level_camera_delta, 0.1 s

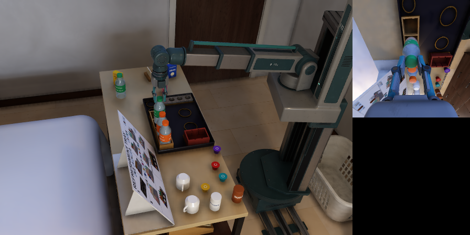R -39 1024 1312, 0 100 0, 97 0 24, 29. Base. Camera 1225, 2 66 75, 100 -4 0

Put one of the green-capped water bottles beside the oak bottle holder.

R500506500500500500494
